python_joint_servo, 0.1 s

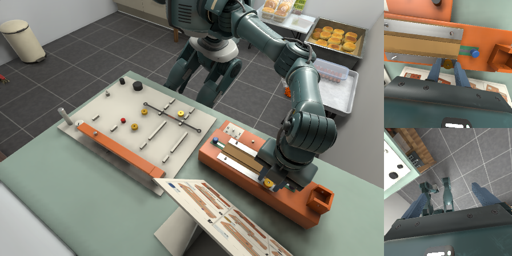R joints 147 49 -115 110 -50 97 -124, 357 -214 268, 0 0 -100, 0 -100 0, 110. L joints 74 82 -60 53 -101 101 -22, 357 698 84, -1 0 -100, -14 99 0, 32. Torso joints 255. Base. Camera 649 726 561, -41 -46 -79, -77 64 2
right.servo_j([2.560, 0.850, -2.015, 1.924, -0.881, 1.691, -2.171])
right.gripper.move(0.110)
left.servo_j([1.294, 1.424, -1.042, 0.926, -1.758, 1.757, -0.382])
left.gripper.move(0.032)
torso.move(0.255)
base.move(0.000, 0.000, 0.000)

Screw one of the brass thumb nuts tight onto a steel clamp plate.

left.servo_j([1.282, 1.420, -1.024, 0.927, -1.772, 1.764, 0.116])
